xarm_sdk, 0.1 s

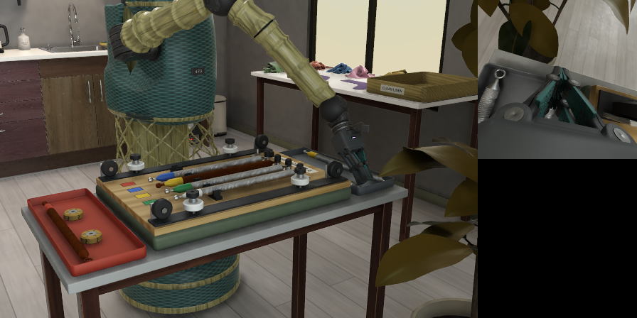R 968 60 53, 61 -7 -79, -11 -99 1, 0. Base. Camera 1875 -1136 556, -75 60 -29, 62 78 -1
arm.set_servo_cartesian([967.8, 60.2, 52.5, 179.5, -38.2, -5.8])
arm.set_gripper_position(0)
base.move(0.0, 0.0, 0.0)

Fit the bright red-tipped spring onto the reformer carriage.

arm.set_servo_cartesian([968.0, 60.1, 47.2, 179.4, -38.3, -5.8])
arm.set_gripper_position(2)
